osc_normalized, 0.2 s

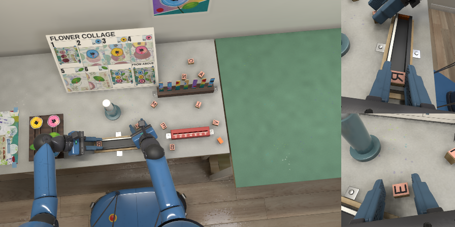R 495 -90 32, 67 31 -68, 43 -90 1, 44. L 425 78 52, 0 -80 -60, -100 0 0, 25. Base. Camera 198 -206 1383, 24 -2 -97, -9 -100 0

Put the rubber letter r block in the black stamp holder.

[0.002, 0.000, -0.002, 0.001, 0.014, 0.000, 0.69, 0.000, 0.000, 0.000, 0.000, 0.000, 0.000, 0.24, 0.000, 0.000, 0.000]
